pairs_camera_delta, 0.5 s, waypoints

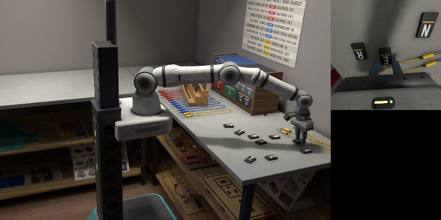R 679 148 1735, 10 90 43, -35 -37 86, 31. Base. Camera 796, 3 -93 -38

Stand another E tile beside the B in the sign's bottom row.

position x=-126 y=-72 z=+124 rotation rx=-2.1 ry=+7.8 rz=+6.9 grip=-9
